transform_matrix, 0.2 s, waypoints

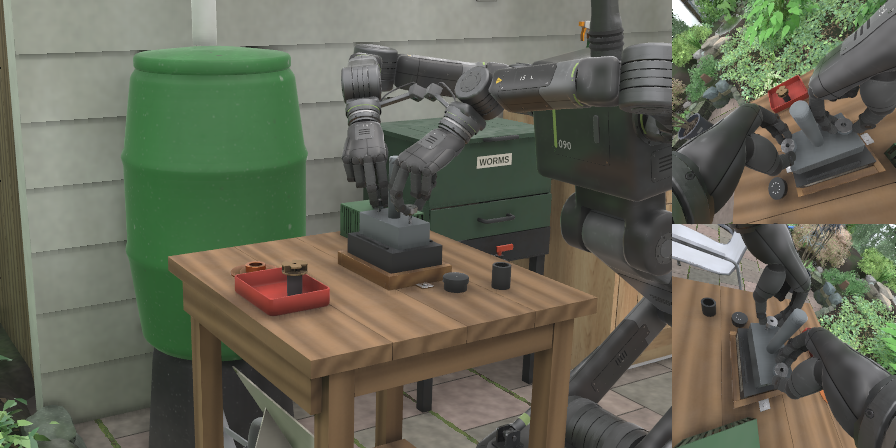R 532 -51 125, -12 9 -99, 57 82 1, 18, tips 15 29 125, 24 62 126, 6 63 126, -10 43 56, -22 42 51. L 533 46 133, 3 -18 -98, -100 -9 -2, 18, tips 15 -29 124, 23 -63 125, 6 -62 125, -10 -43 56, -22 -42 51. Base. Camera 1424 1340 519, -48 -84 -26, -87 50 1
right matrix: -0.811 0.574 -0.115 0.532 0.567 0.819 0.088 -0.051 0.145 0.006 -0.989 0.125; gripper: 0.018; thumb: 0.015 0.029 0.125; index: 0.024 0.062 0.126; middle: 0.006 0.063 0.126; ring: -0.010 0.043 0.056; little: -0.022 0.042 0.051
left matrix: 0.084 -0.996 0.031 0.533 -0.981 -0.088 -0.175 0.046 0.177 -0.015 -0.984 0.133; gripper: 0.018; thumb: 0.015 -0.029 0.124; index: 0.023 -0.063 0.125; middle: 0.006 -0.062 0.125; ring: -0.010 -0.043 0.056; little: -0.022 -0.042 0.051
base: 0.000 0.000 0.000

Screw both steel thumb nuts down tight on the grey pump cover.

right matrix: -0.811 0.574 -0.116 0.532 0.567 0.819 0.087 -0.051 0.145 0.005 -0.989 0.124; gripper: 0.003; thumb: 0.016 0.039 0.122; index: 0.023 0.057 0.124; middle: 0.006 0.059 0.124; little: -0.021 0.041 0.051
left matrix: 0.085 -0.996 0.029 0.533 -0.981 -0.088 -0.174 0.046 0.176 -0.014 -0.984 0.131; gripper: 0.003; thumb: 0.016 -0.040 0.121; index: 0.022 -0.057 0.123; middle: 0.006 -0.057 0.123; ring: -0.010 -0.042 0.056; little: -0.021 -0.041 0.051
